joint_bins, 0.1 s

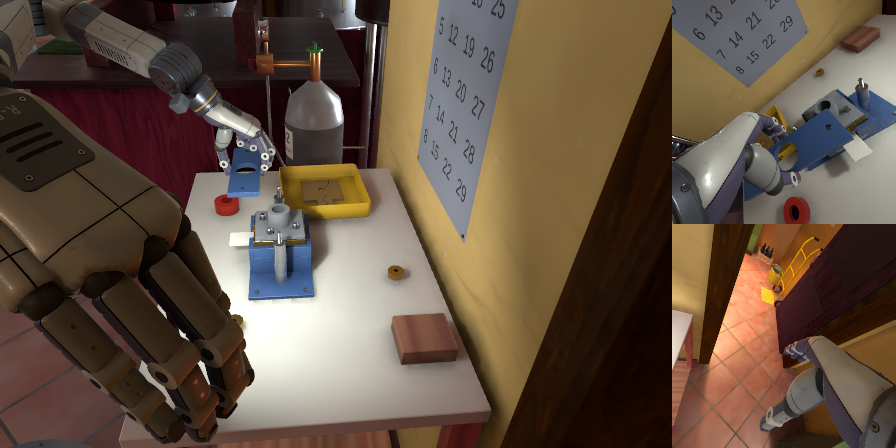R joints 97 13 -57 79 55 -106 52, 624 -35 399, 0 0 -100, 100 0 0, 96, tips 15 -12 123, 21 106 124, 4 106 125, -13 107 122, -28 104 102. L joints 68 128 -82 128 68 -43 44, 304 561 154, 2 1 -100, -88 -47 -2, 51, tips 15 -14 125, 24 -80 125, 6 -80 125, -10 -42 56, -22 -42 51. Torso joints 638. Base. Camera 785 -161 598, -30 77 -56, 92 38 3

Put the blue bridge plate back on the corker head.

128 128 128 128 128 128 128 255 128 128 128 128 128 128 128 128 128 128 128 128 128 128 128 129 113 133 127 121 116 140 97 128 128 128 128 128 128 128 128 128 128 128 128 128 128 128 128 128 128 128
